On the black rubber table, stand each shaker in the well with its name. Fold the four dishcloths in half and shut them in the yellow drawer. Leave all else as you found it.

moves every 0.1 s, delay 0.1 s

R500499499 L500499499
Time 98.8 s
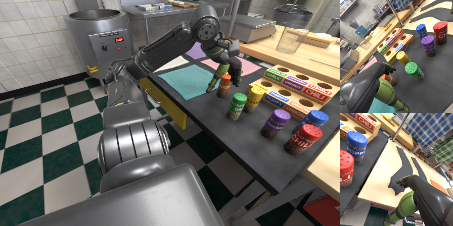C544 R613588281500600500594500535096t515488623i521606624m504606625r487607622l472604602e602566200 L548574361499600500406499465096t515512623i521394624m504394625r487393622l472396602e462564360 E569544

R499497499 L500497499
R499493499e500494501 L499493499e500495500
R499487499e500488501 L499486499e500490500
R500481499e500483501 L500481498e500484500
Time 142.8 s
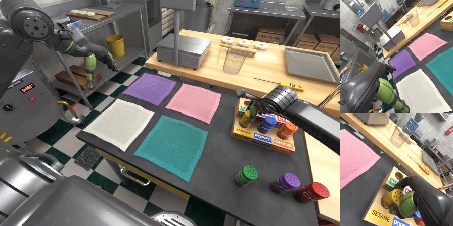C548 R587621355500600500543500590037t516519624i524571626m507571625r490542556l478541551e613571263 L446574358500600499457499410096t515512623i521394624m504394625r487393622l472396602e384565297 E525548

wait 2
Rt501510499i499494499m500495499
Rt500501500i500499500m500499500
Rt500498500i500502500m500502500
Rt500497500i500504500m500504500
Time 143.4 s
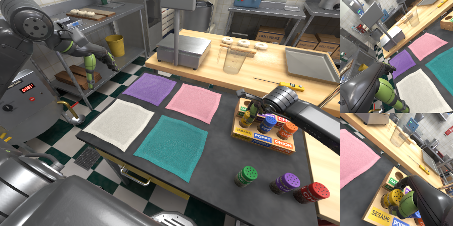C548 R587621355500600501543499590040t516517624i524572626m507571625r490542556l478541551e613571263 L445574358500600499457499410096t515512623i521394624m504394625r487393622l472396602e384565297 E525548

Rt500497500i500504500m500504500
hold
Rt500501500i500503500m500503500
Ri500503500
R501496499i500503500
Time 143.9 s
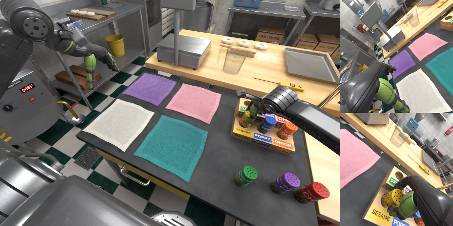C548 R587621355500600500543500590045t516515624i524574626m507574625r490542556l478541551e613571263 L446574358500600499457499410096t515512623i521394624m504394625r487393622l472396602e384565297 E525548

R500489499i500503500m500502500
R500480499t500497500i500508500m500506500r500500503l500500502
R500473499i500505500m500505500r500499503l500499503
R499471496500501500500t499494500i500506500m500507500r500498507l501498506
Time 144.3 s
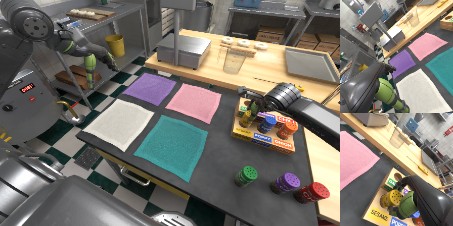C548 R587616355500600501543499590051t516514624i524580626m507579625r490542557l478541552e614568264 L445574358500600499457499410096t515512623i521394624m504394625r487393622l472396602e384565297 E525548

R497472490500502500500r500500504
R494477482500503500500r500500504l500500503
R491488472500505500500l500500502
R489496465499506500500t500499500r500500502
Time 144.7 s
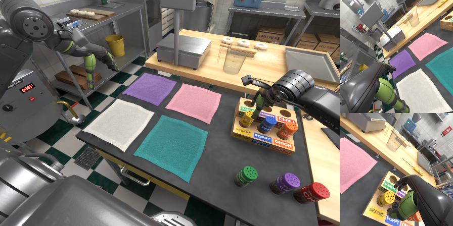C548 R585605350500600501546499589060t515510624i524584626m507584625r490541563l478540557e617564261 L445574358500600499457499410096t515512623i521394624m504394625r487393622l472396602e384565297 E525548

R488500461499507500500r500500502
R487500461499507500500t500499500i500501500m500501500l501500501
R486500461499507500500r500499501
R486500462499507500500r500499501
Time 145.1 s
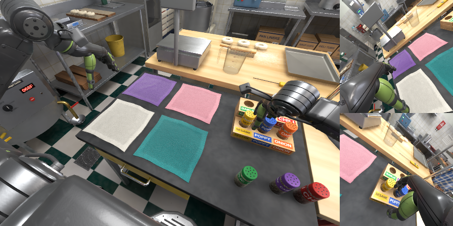C548 R580605334501600501555499584061t515509624i524585626m507585625r490541565l479539559e620564256 L445574358500600499457499410096t515512623i521394624m504394625r487393622l472396602e384565297 E525548

R486500461500507500500
R487500461500507500500t500499500
R487500461499507501500
R487500462499507501500i500501500m500501500e501490500
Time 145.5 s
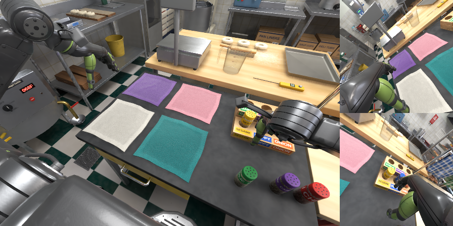C548 R574605318501600501563498577062t515508624i524585626m507585625r490540566l479539559e621565254 L445574358500600499457499410096t515512623i521394624m504394625r487393622l472396602e384565297 E525548

R486500462499508500500e501480504
R487500462499508500500e499477506
R488502465499507500500e496480508
R491506472499505500500e497483507
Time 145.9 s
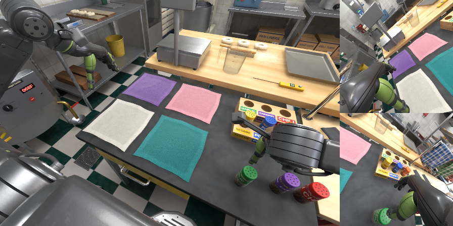C548 R568605302501600501572499570063t515508624i524586626m507586625r490540566l479539559e621557256 L445573358500600499457499410096t515512623i521394624m504394625r487393622l472396602e384565297 E525548

R494512482499503501500e497489505
R497518490e497494505
R499519496499500500500e497496505
R500515498e498496504
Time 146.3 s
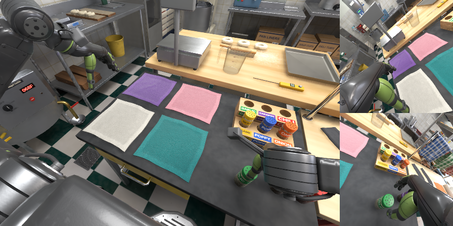C548 R566612296500600500574500567063t515508624i524586626m507586625r490540566l479539559e620554258 L446574358500600499457499410096t515512623i521394624m504394625r487393622l472396602e384565297 E525548

Re499498502
R501500499
hold
hold
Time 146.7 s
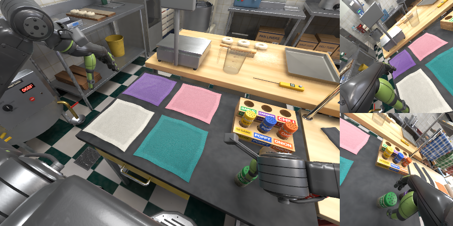C548 R566614296500600500574500567063t515508624i524586626m507586625r490540566l479539559e620553258 L446574358500600499457499410096t515512623i521394624m504394625r487393622l472396602e384565297 E525548

hold
R501507499e497496503
R502514499t500501500e497493504
R502516499t500505500i499498500m500498500r500500499
R501516499t501500500i499501500m499500500r501500500
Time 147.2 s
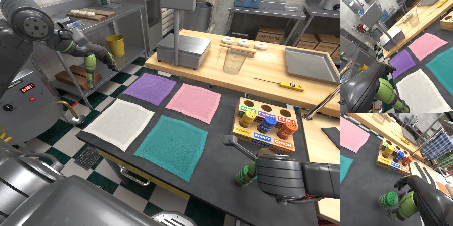C548 R566619296501600500574500567063t515508624i524586626m507586625r490540566l479539559e619552259 L446574358500600499457499410096t515512623i521394624m504394625r487393622l472396602e384565297 E525548

R501516499t500505500i500498500m500497500r500500499
R500512499t500499500i500499500m500499500r500500501
R500506499
hold
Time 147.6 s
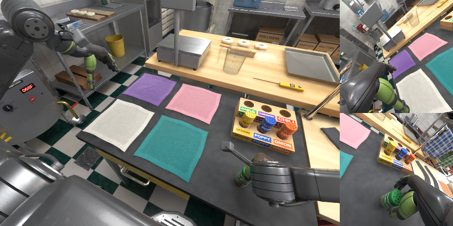C548 R566625296500600500574500567058t515511625i524584626m506584625r490540566l479539559e619556259 L446574358500600499457499410096t515512623i521394624m504394625r487393622l472396602e384565297 E525548

hold
hold
Rt500504500i500496500m500495500
hold
Rt500504500i500495500m500495500
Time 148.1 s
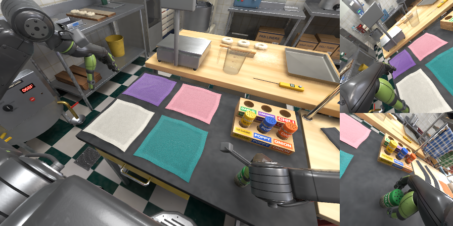C548 R566625296500600500574500567054t515512625i524581626m506580625r490540566l479539559e619556259 L446574358500600499457499410096t515512623i521394624m504394625r487393622l472396602e384565297 E525548

Rt500504500i500495500m500495500
Rt500504500i500495500m500495500
Rt500504500i500494500m500495500
Rt500504500i500494500m500495500
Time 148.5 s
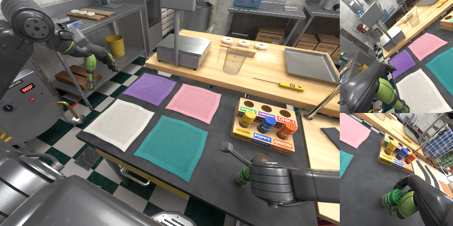C548 R566625296500600500574500567043t515517625i523575626m506574625r490540566l479539559e619556259 L446574358500600499457499410096t515512623i521394624m504394625r487393622l472396602e384565297 E525548

Rt500504500i500494500m500495500
Rt500499500i500497500m500495500
Rt500505499m500499499r500500499
Rt501512498i500495499m500497499r500500497l500500498
Rt501519496i499492498m500495498
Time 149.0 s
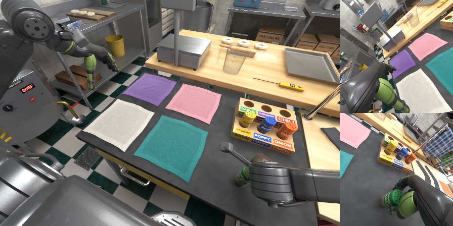C548 R566625296500600500574500567039t515518624i524572626m506572625r490540565l479539559e619556259 L446574358500600499457499410096t515512623i521394624m504394625r487393622l472396602e384565297 E525548

Rm500493498r500500497l501500497
Rt501519497i499490498m499491498r500500497
Rt501518497r500500497l501501498
Rr500500497l500500498
Rr500500497l500500498
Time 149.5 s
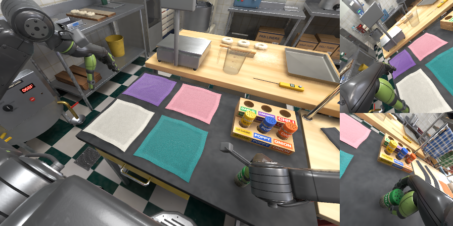C548 R566625296500600500574500567037t515519624i524571626m506571625r490540561l479540555e619556259 L446574358500600499457499410096t515512623i521394624m504394625r487393622l472396602e384565297 E525548

R501493499
R501482499m500492497r500501497l500501498
R502471503
R504465510
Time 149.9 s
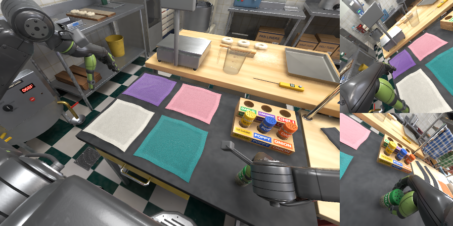C548 R566620296500600500574500567037t515519624i524571626m506571625r490540558l479540553e619552258 L446574358500600499457499410096t515512623i521394624m504394625r487393622l472396602e384565297 E525548

R507464518r499501499l500501499
R510466524
R511468528
R512469529t502519496r500502499l500500499
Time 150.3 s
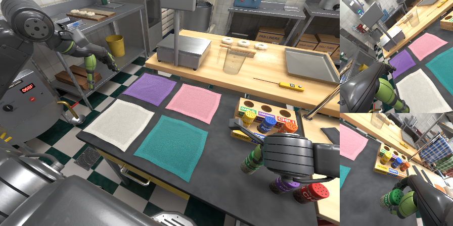C548 R570606305501600499574500567037t515519624i524571626m506571625r490541557l478542552e620543256 L446574358500600499457499410096t515512623i521394624m504394625r487393622l472396602e384565297 E525548

R512471530501499500500
R513475532501498500500
R514483535501497500500
R515491538501494500500
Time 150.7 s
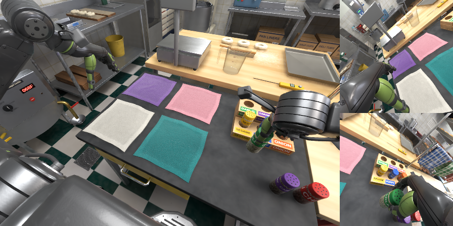C548 R575595319500600499573500568037t515519624i524571626m506571625r490543556l478542551e619539257 L446574358500600499457499410096t515512623i521394624m504394625r487393622l472396602e384565297 E525548

R516497540501493500500
R517499540501493500500
R516499540501492500500
R516499540501492500500
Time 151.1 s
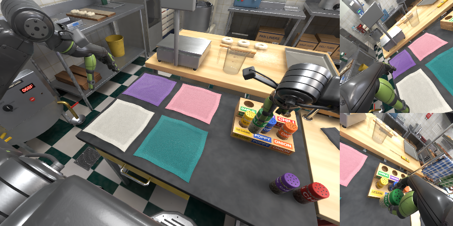C548 R581594337500600499566500576037t515519624i524571626m506571625r490543556l478542551e616540260 L445574358500600499457499410096t515512623i521394624m504394625r487393622l472396602e384565297 E525548

R516499540501492500500
R516499540501493500500
R516499540501493500500
R516499541502492500500
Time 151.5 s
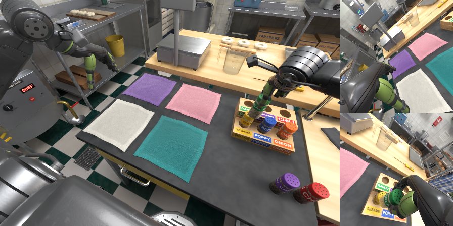C548 R588594355500600499557501582037t515519624i524571626m506571625r490543556l478542551e611542267 L445574358500600499457499410096t515512623i521394624m504394625r487393622l472396602e384565297 E525548

R516499540502492500500
R515500538501493500500
R512502531501494500500
R509507523501495499500
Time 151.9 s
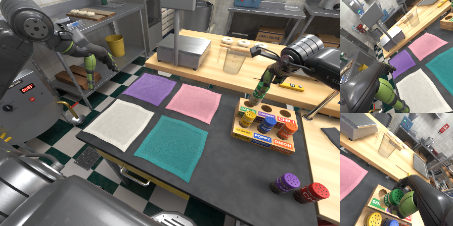C548 R594594372499600499547501588037t515519624i524571626m506571625r490543556l478542551e602546276 L445574358500600499457499410096t515512623i521394624m504394625r487393622l472396602e384566297 E525548

R506511514501497499500
R504514507
R502512502i498490497
hold
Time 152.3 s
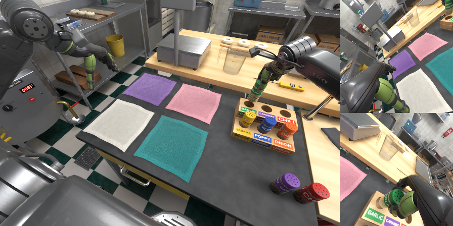C548 R597599378500600500544500590037t515519624i524571626m506571625r490543556l478542551e599550279 L446574358500600499457499410096t515512623i521394624m504394625r487393622l472396602e384566297 E525548

R500500499
hold
hold
R500500498
